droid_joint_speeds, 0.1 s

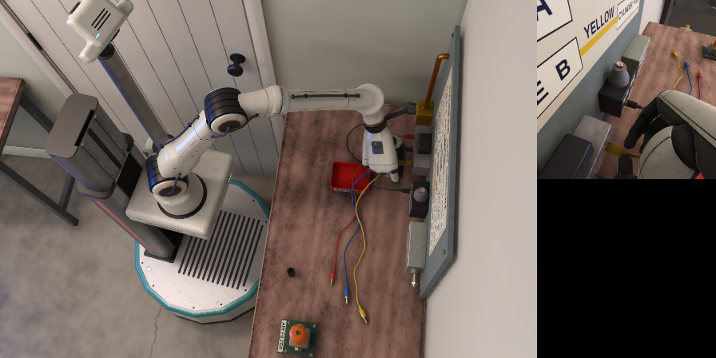R joints -30 35 80 -54 71 119, 735 255 75, 37 28 -89, 13 -96 -24, 2, tips 24 49 154, 26 84 155, 9 61 98, -14 59 87, -30 56 79. Torso joints 458. Base. Camera 727 -517 1739, -21 34 -92, 95 29 -11

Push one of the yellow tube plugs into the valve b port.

[0.00, 0.00, 0.00, 0.00, 0.00, 0.00, 0.91, 0.000, 0.000, 0.000, 0.000, 0.000, 0.000, -0.009, -0.004, 0.013, 0.000, 0.000, 0.011, -0.003, -0.001, 0.015, 0.000, 0.000, 0.000, 0.00]
